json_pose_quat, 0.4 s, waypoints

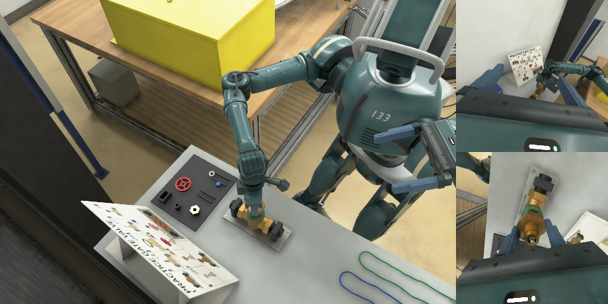R 470 -11 140, -1 0 -100, 53 85 0, 51. L 298 224 497, 85 -46 -26, -48 -88 -3, 110. Base. Camera 716 440 1077, -23 -56 -79, -87 49 -10
{"right": {"position": [0.470, -0.011, 0.140], "rotation": [0.003, -0.278, -0.961, 0.001], "gripper": 0.051}, "left": {"position": [0.298, 0.224, 0.497], "rotation": [0.138, 0.766, -0.208, 0.593], "gripper": 0.110}, "base": [0.000, 0.000, 0.000]}

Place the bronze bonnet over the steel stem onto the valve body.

{"right": {"position": [0.470, -0.011, 0.131], "gripper": 0.041}, "left": {"position": [0.297, 0.224, 0.497]}}
